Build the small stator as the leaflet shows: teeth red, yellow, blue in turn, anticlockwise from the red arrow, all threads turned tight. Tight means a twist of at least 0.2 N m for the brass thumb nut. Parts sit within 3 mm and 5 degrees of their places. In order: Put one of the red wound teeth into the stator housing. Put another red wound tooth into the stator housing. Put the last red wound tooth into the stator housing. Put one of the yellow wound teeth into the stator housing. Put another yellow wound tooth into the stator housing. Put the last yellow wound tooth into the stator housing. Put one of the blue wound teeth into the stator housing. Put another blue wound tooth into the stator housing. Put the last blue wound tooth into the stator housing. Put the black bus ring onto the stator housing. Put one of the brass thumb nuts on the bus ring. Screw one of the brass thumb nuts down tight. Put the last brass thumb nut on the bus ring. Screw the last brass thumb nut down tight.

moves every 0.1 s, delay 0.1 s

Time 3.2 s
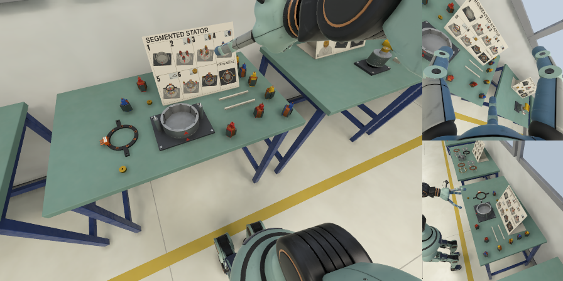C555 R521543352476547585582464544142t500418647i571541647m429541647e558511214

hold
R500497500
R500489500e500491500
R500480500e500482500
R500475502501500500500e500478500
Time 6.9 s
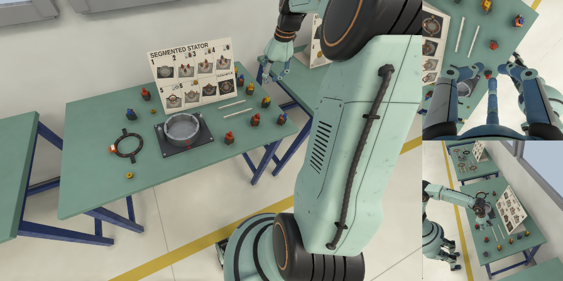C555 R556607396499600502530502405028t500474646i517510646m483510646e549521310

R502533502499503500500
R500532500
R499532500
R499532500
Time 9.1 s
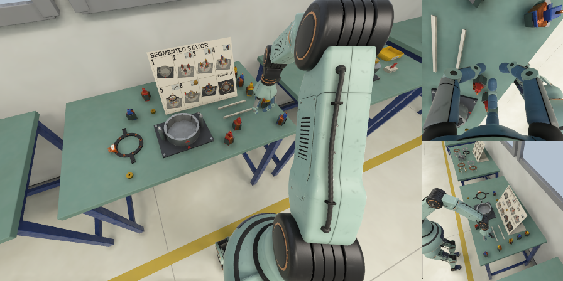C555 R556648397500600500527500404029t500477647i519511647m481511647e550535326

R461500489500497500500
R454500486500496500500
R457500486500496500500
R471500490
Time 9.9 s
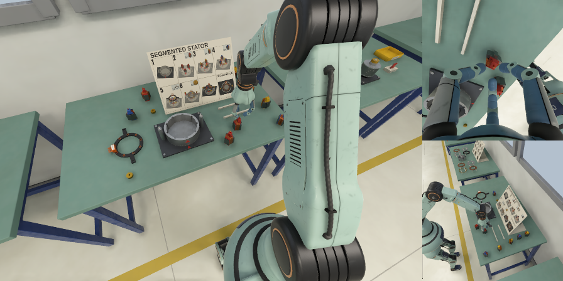C555 R533648390500600500533500406029t500477647i519511647m481511647e539531322

hold
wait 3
R500502500
R500506500
R500510500
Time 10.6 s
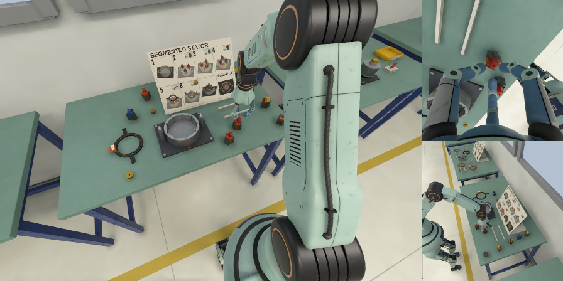C555 R533649390500600500533500406029t500477647i519511647m481511647e539531322

R500513500
R501515500
R501514500
R500510500
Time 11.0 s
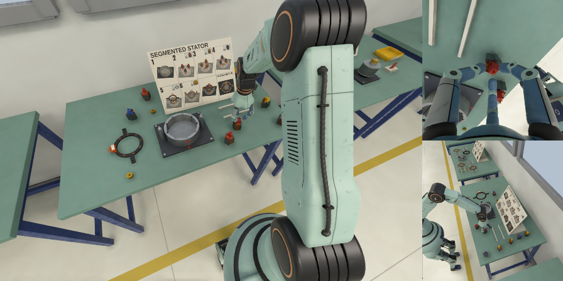C555 R533655390500600500533500406029t500477647i519511647m481511647e539533324

R499506500
R500503500
hold
hold
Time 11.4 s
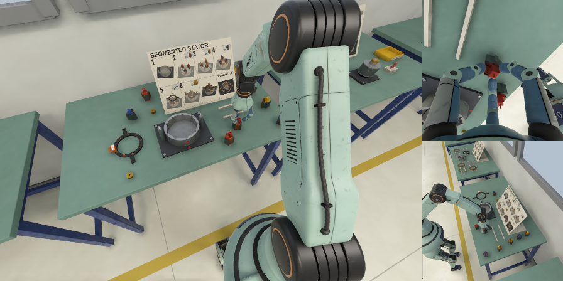C555 R533657390500600500533500406029t500477647i519511647m481511647e539535326

hold
Rt500505500i495497500m505497500
hold
Rt500505500i495497500m505497500
Rt500505500i495497500m505497500
Rt500505500i495497500m505497500
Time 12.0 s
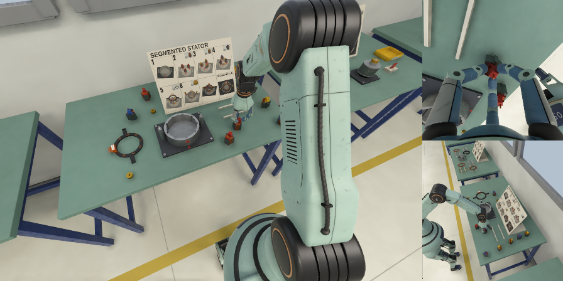C555 R533657390500600500533500406019t500482647i515509647m485509647e539535326

Rt500505500i499499499m501499499
Rt500505500i499500499m501500499
Rt500505500
Rt500502500i498500499m503499499
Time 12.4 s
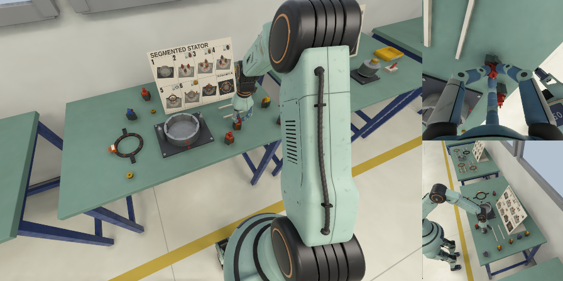C555 R533657390500600500533500406014t500487647i514507647m485508647e539535326

Rt500504497i491495496m509495496
Rt500508495i485492492m515492492
Rt500512493i481490489m519490489
R499497500i482491490
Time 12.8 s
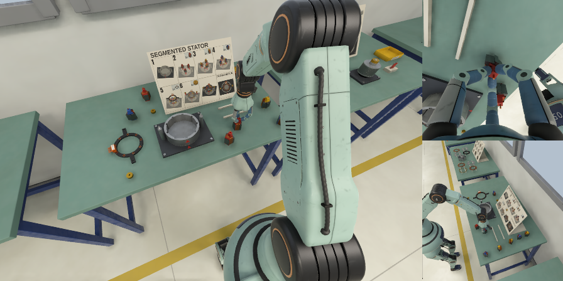C555 R533657390500600500533500406010t500489646i513506647m487506647e539535326

R499493500
R494482501500498500500
R485467501500495501500i483493490
R471454502500491500500m518493490
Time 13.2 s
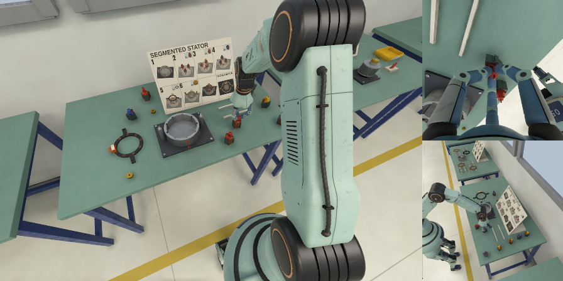C555 R530649390500600500536500407009t500491646i513505646m487506647e538532322

R456449503500487500500
R444452505500484500500
R439462504500483500500
R437475504499482500500
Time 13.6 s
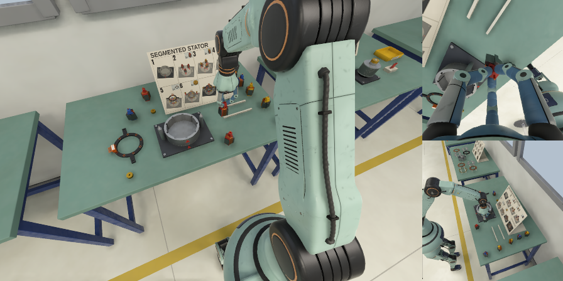C555 R511631392500600501554500416009t500491646i513505646m487506647e532528317

R437487503499482501500
R441497502500484501500
R446502501501485501500
R460510501500488501500i482494490
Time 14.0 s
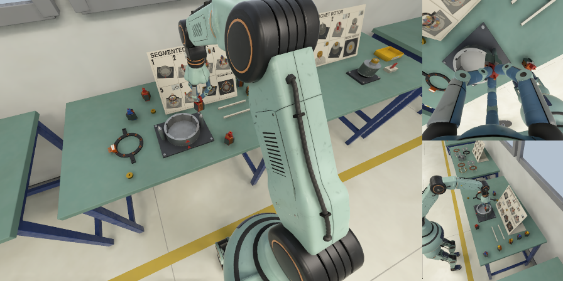C555 R484627393500600500573500432008t500491645i513505646m487506647e520532318

R477519501500493501500
R490525500
R497527500
R500523500500500500500t500509495i482494490m519494489
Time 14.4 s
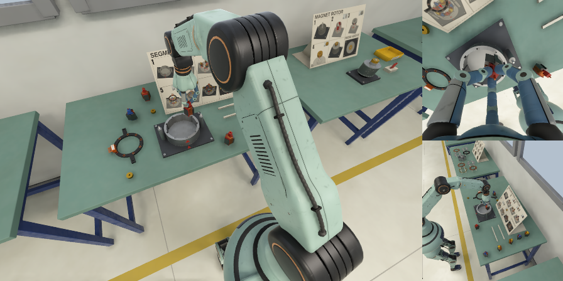C555 R474636393500600500579500439008t500491645i512506646m487506647e514539321

R500514500
R500506500
hold
hold
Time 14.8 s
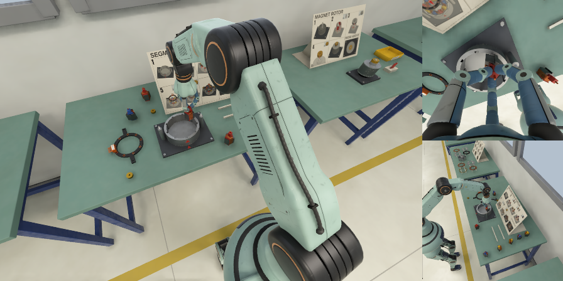C555 R475642393500600500579500439008t500491645i513506646m487506647e512542323

hold
hold
Ri481495490
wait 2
R500501500
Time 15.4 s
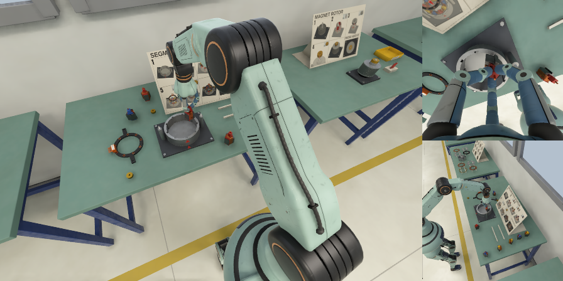C555 R475641393500600500579500439008t500491645i512506646m487506647e513542323

R499503500498500499500
R498503500497501498500
R497502500497502497500
R498501499498501498500
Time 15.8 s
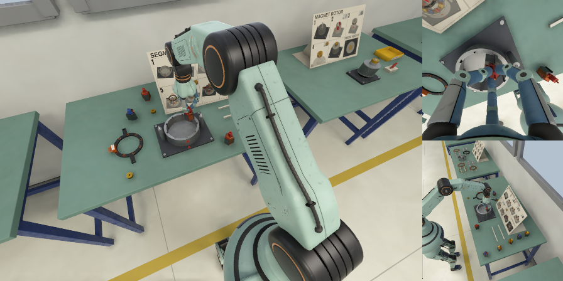C555 R474643393502600497579497438008t500491645i512506646m487506647e512544324

hold
hold
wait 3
Rt500508496i481495490m520495489
hold
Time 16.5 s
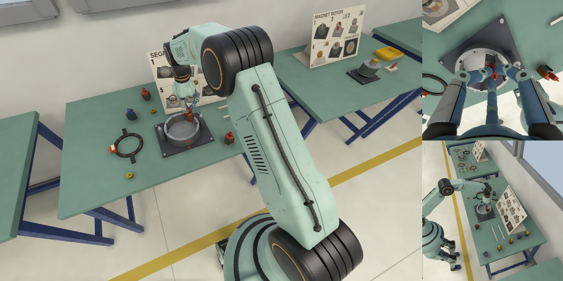C555 R474643392503600496578495438008t500491645i512506646m487506647e511545325

hold
R500499500499500500500
R500500500499499499500
R500501501499499499500
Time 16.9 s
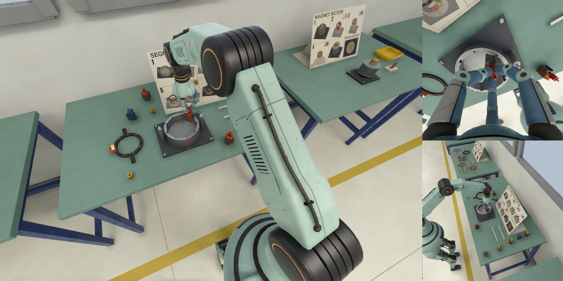C555 R474643392503600496578495438008t500491645i512506646m487506647e511546325

R500501500
R500501500
R500502500
R500503500
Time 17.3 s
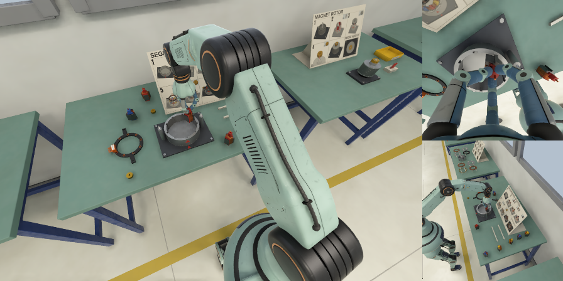C555 R474644393504600495579494439008t500491645i512506646m487506647e510547326

R500503500
R500504500
R500505500
R500505500t500507497i480496490
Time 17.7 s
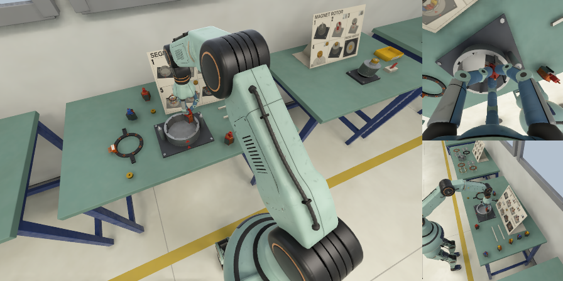C555 R474646393504600495579494439008t500491645i512506646m487506647e510548326

R500504500
R500504500
R500504499
R500504499t500506496
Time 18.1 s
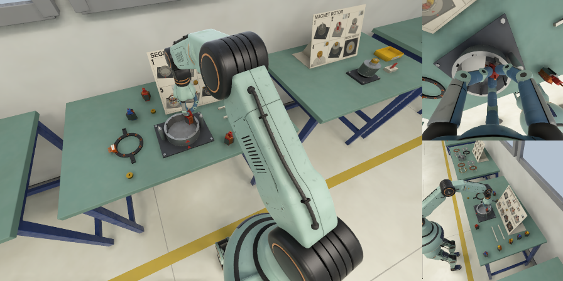C555 R474648393504600495579494439008t500492646i512507647m487507647e510549327

R500504500
R500505500
R500505500
R500504500
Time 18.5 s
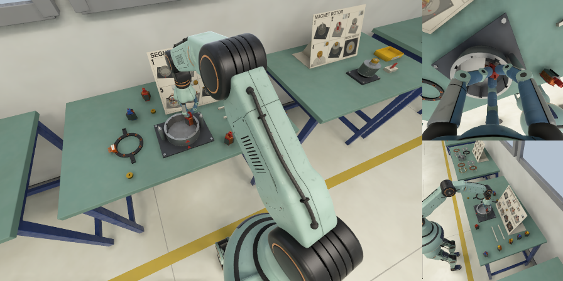C555 R474651393504600495579494439009t500491645i512507647m487507647e509550327

R500504500t500506497i480496489m521495489
R500504500
R500505500
R500504500
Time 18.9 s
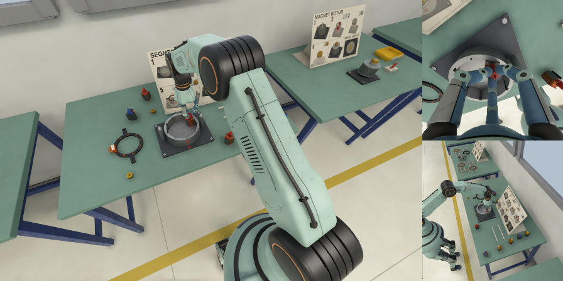C555 R474653393504600495579494439009t500491645i512507647m487507647e509551328

R500499500
Rt500505497
Rm521495488
hold
hold
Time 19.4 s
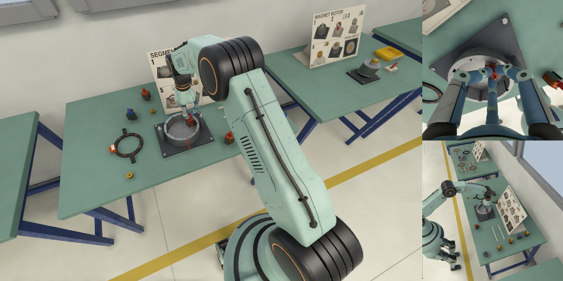C555 R474653393504600495579494439009t500491645i512507646m487507647e509551328

hold
Rt500505498i481494490m519493489
R500500499t500502499i490498496m510498496
Rt500499500i500501500m500501500
Rt500498500i502502500m498502500
R500500500t500496500i503502500m497502500
Rt500489500i507505499m492505499
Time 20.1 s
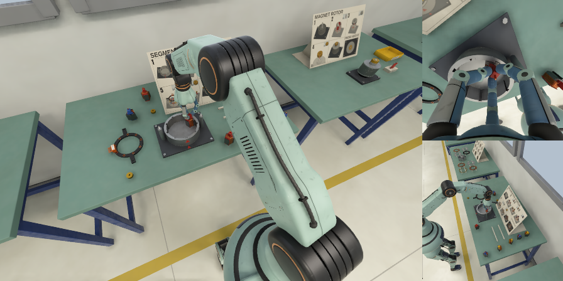C555 R474653393504600495579494439013t500490645i515507647m485508647e509551328

Rt500489501i508506500
Ri504503500m496503500
Rt500496501
R500499500
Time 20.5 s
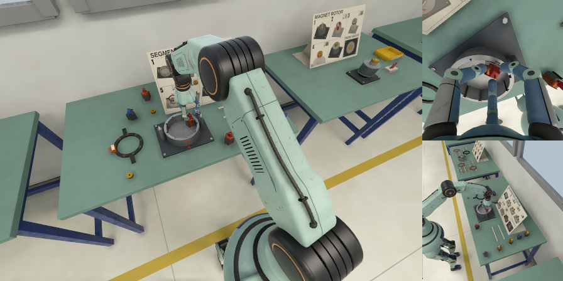C555 R474653393504600495579494439030t500479646i521512647m479512646e509551328

R500497500
R500493500t500499500
R500489500
R500487500
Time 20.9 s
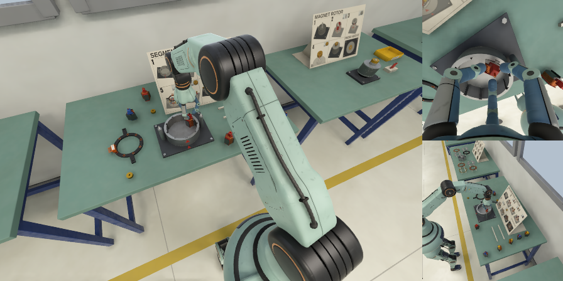C555 R474651393504600495579494439031t500477647i520512647m479512647e509550327

R500486500
R502483499
R506479497
R517482492
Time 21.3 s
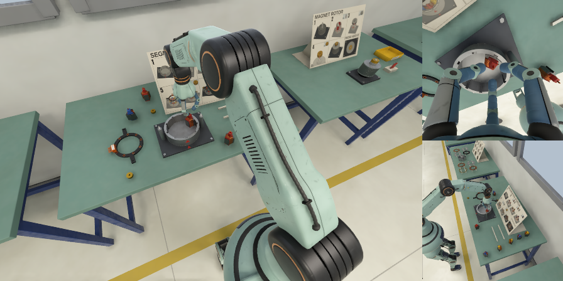C555 R474644392504600495579494439031t500477647i520512647m479512647e510547326

R531491486501499501500
R544498480
R553500474501500501500
R558501471502500501500
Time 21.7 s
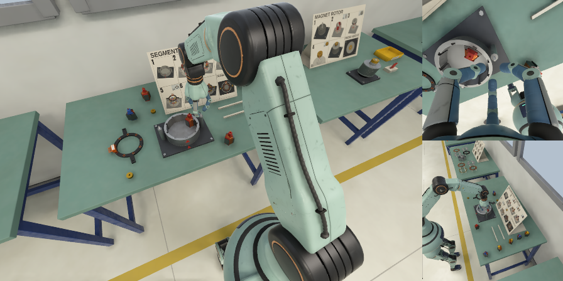C555 R489641385502600496579496439031t500477647i520512647m479512647e518536320

R558502470502499501500
R552507472501499501500
R545515475
R533517481500500500500
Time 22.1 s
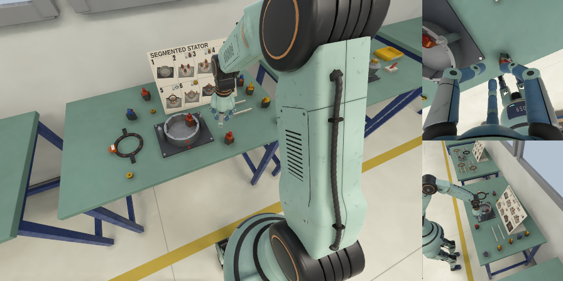C555 R513643373500600499580500440031t500477647i520512647m480512647e530523311

R518513490
R507507496
R502503499
hold
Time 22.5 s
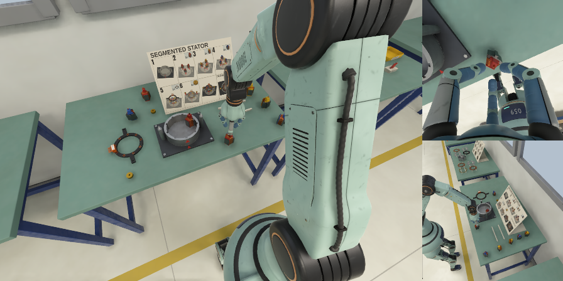C555 R521648369500600500580500440031t500477647i520512647m480512647e534522310

hold
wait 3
R500503500
R500507500
R500511500
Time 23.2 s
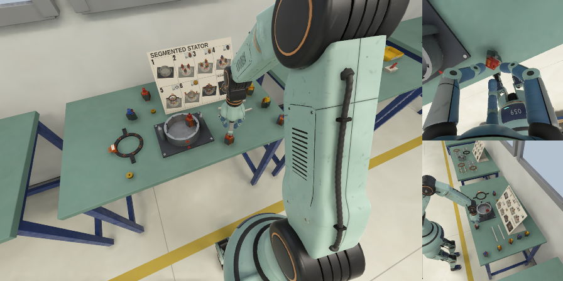C555 R521649369500600499580500440031t500477647i520512647m480512647e534522310

R500513500
R500514500501501500500
R500514499
R500511500
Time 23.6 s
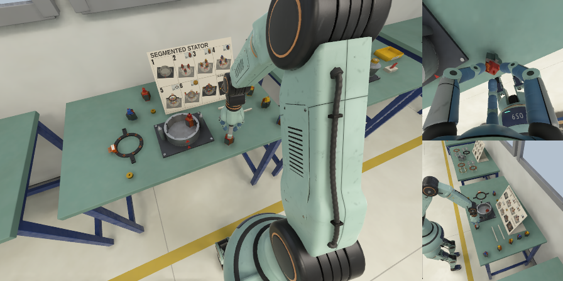C555 R521655368500600500579500439031t500477647i520512647m480512647e533525313

R500506500
R500503500
hold
hold
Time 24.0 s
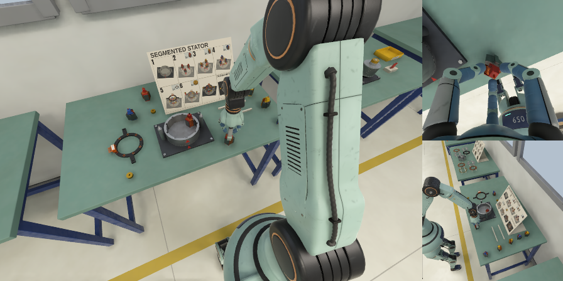C555 R521657368500600500579500439031t500477647i520512647m480512647e533526315

hold
Rt500505500i496498500m504498500
hold
Rt500505500i496498500m504497500
Rt500505500i496497500m505497500
Rt500505500i496497500
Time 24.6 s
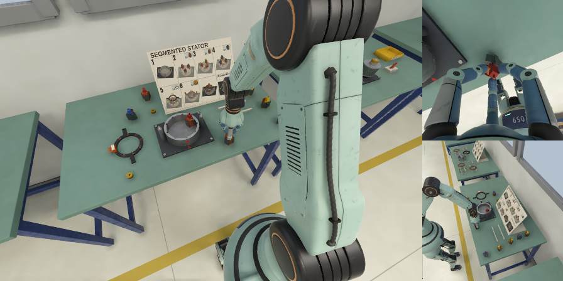C555 R521657368500600500579500439023t500482647i517510647m483510647e533526315

Rt500505500i496497500m505498500
Rt500505500i499500500m505497500
Rt500505500m501500500
Rt500505500
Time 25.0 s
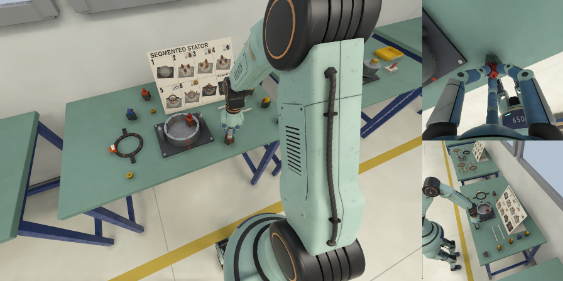C555 R521657368500600500579500439014t500487647i515508647m486508647e533526315

Rt500503498i493497497m506497497
Rt500506496i486492493m513493493
Rt500506495i485491492m515492492
R500497500t500507496i486493493
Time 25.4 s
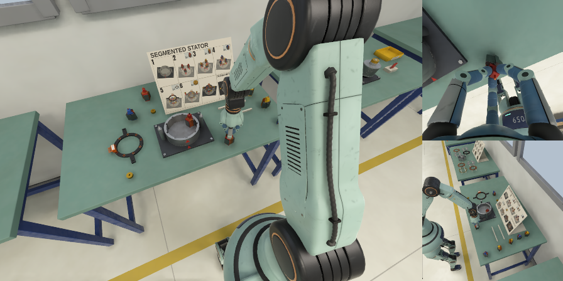C555 R521657368500600500579500439011t500490646i514507647m487507647e533526315

R500492500500499500500i487495493m513495493
R494479502500494500500i486495493m514495493
R484463505500485500500
R470451507500473500500t500508496i485494493m515494492
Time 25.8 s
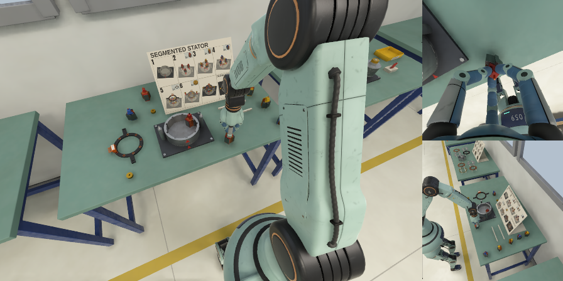C555 R520653369500600500582500442010t500490646i514506646m488506647e533524313

R455447510500461500500t500509495i484493491m517493491
R446456512499453500500t500510494i482493490m519492489
R442471513499450500500
R440485513499448500500t500510495m518493490
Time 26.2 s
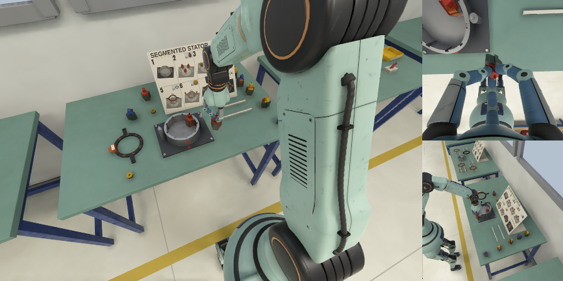C555 R502633373500600500600500493009t500491645i514506646m488506647e528520306

R440494512500448500500
R439498511500448501500
R439499510500449501500
R443500509500452501500
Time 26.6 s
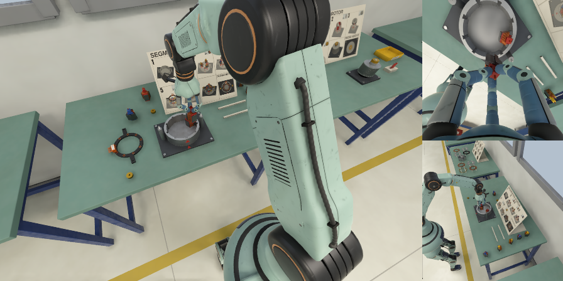C555 R475629378500600500575500566009t500491645i513507646m488506647e516528311

R450500507500457501500t500509495i482493490m519493489
R462503505500467501500
R478510503500481500500
R491518501500492500500
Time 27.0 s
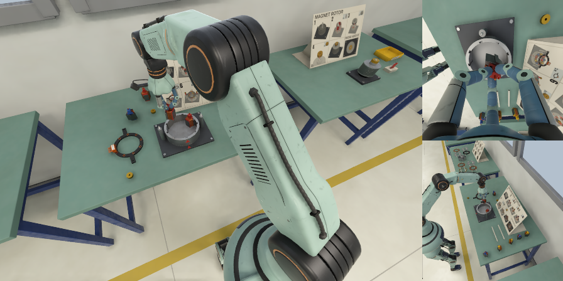C555 R454629381500600499521501598009t500491645i513507646m488506647e504540316

R497524501
R500523500
R500516500i481493490m520494489
R500507500
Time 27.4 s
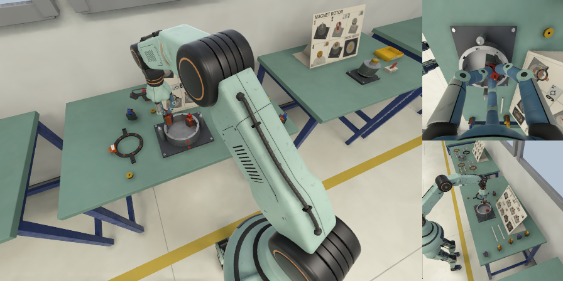C555 R451639382500600499514501599009t500491645i513507646m488506647e501545318

hold
hold
hold
hold
hold
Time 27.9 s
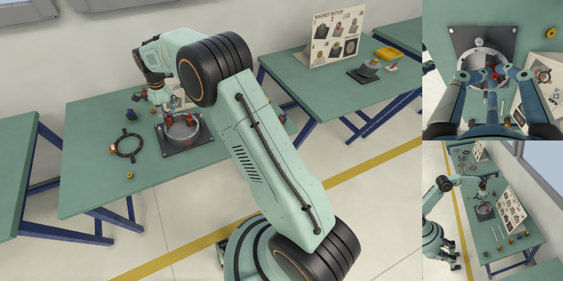C555 R451641382500600499514501599009t500491645i513507647m488506647e501545318

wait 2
R500500499502500500500
R500500498504500500500
R500501498504500499500
R500502498t500508496i480494489m520494489
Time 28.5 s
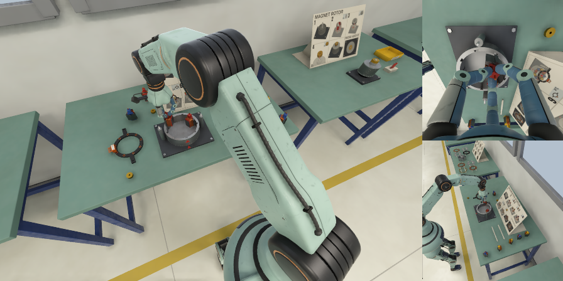C555 R451641381500600503514497599009t500491645i513507647m488506647e501544317

R500504499501501500500
R500504500
R500502500
R500501500
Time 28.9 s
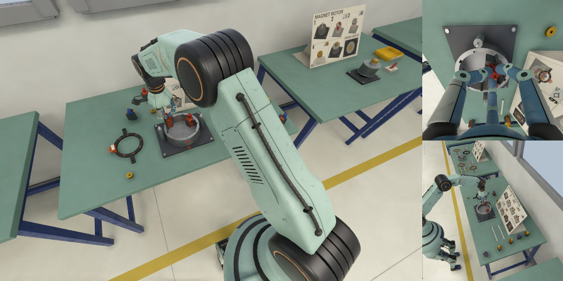C555 R451643381501600504515496599009t500491645i513507647m488506647e501544317

hold
hold
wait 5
R500499500500499500500t500507496m520495489
R500500499
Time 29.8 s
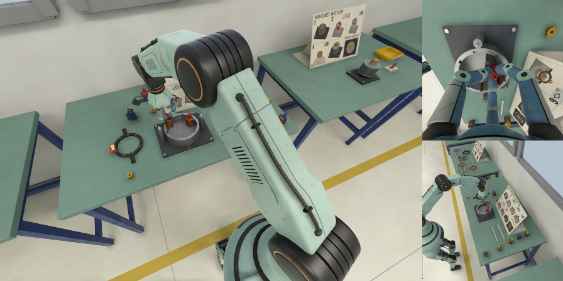C555 R451644381501600504515496599009t500491645i513507647m488506647e501544317

hold
R500501500
R500502500
R500502500
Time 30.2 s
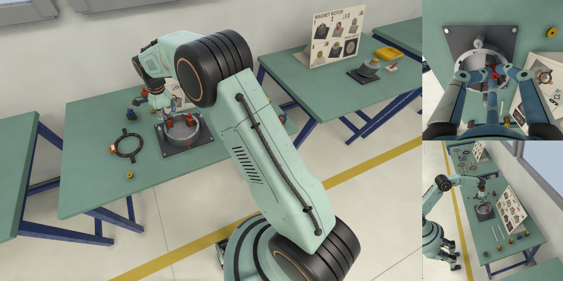C555 R451644381501600504514496599009t500491645i513507647m488506647e501544317

R500502500
R500503500t500506497i480494489m521495489
R500504500
R500505500
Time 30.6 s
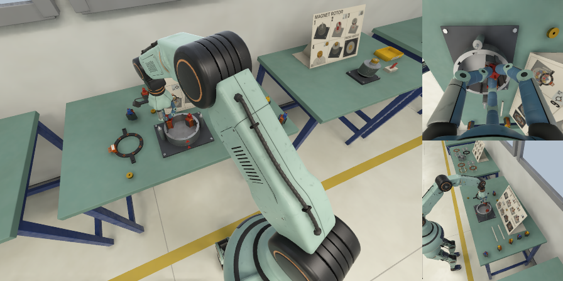C555 R451646381501600504514496599009t500491645i513507647m488507647e500545318

R500505500
R500505499
R500505499
R500504500
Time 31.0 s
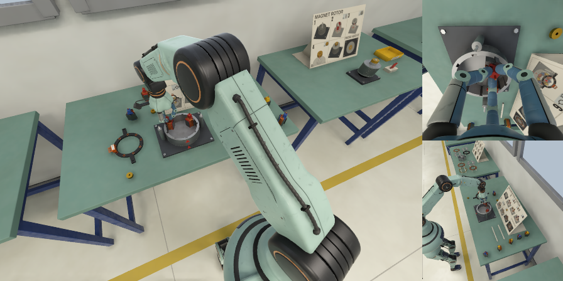C555 R451649381501600504514496599009t500491645i513507647m488507647e500546318

R500504500
R500504500i480495489
R500505500t500505497
R500505500
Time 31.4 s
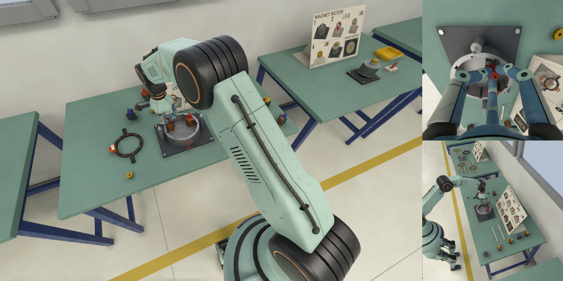C555 R451651381501600504514496599009t500491645i513507647m488507647e499547319

R500504500m521496488
R500504499
R500505499
R500505500
